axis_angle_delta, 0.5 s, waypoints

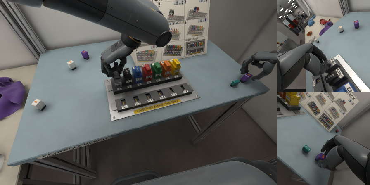R 422 -576 931, 0 -1 -100, 98 22 0, 29, tips 17 23 123, 26 69 124, 6 68 124, -13 40 66. L 501 -1 981, 1 2 -100, 3 -100 -2, 11, tips 17 -32 123, 25 -60 125, 6 -59 124, -14 -43 57. Base. Camera 124 -16 1315, 61 -12 -79, -20 -98 0

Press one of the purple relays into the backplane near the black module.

right position: -0.1 0.0 -0.6; rotation: -0.55 -0.83 -0.11 0.1; gripper: 1.7; thumb: 0.0 0.5 0.0; index: 0.0 -0.8 0.0; middle: 0.0 -0.6 0.0; ring: 0.0 0.0 0.0
left position: -0.1 0.0 -0.3; gripper: 0.1; thumb: 0.7 -4.0 -2.2; index: -0.2 2.3 -1.1; middle: 0.0 2.1 -1.2; ring: 0.0 0.0 0.0
base: 0.0 0.0 0.0
